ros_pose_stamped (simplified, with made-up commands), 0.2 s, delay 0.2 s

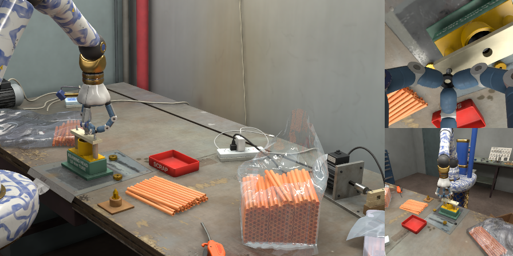R 483 153 133, 0 0 -100, 86 52 0, 12, tips 0 -15 131, 11 7 131, -12 7 131. Base. Camera -387 -1312 718, 61 72 -32, 77 -64 2
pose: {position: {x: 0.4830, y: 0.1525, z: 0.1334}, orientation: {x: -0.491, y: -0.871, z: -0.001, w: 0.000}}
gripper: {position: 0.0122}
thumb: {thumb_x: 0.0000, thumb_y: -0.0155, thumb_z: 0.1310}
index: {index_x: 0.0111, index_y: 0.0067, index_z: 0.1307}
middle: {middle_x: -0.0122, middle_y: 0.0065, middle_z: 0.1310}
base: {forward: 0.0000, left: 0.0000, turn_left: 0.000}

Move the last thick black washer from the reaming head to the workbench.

pose: {position: {x: 0.4776, y: 0.1392, z: 0.1424}, orientation: {x: -0.476, y: -0.879, z: -0.001, w: 0.000}}
gripper: {position: 0.0000}
thumb: {thumb_x: 0.0000, thumb_y: -0.0074, thumb_z: 0.1260}
index: {index_x: 0.0001, index_y: -0.0002, index_z: 0.1216}
middle: {middle_x: 0.0009, middle_y: 0.0016, middle_z: 0.1210}
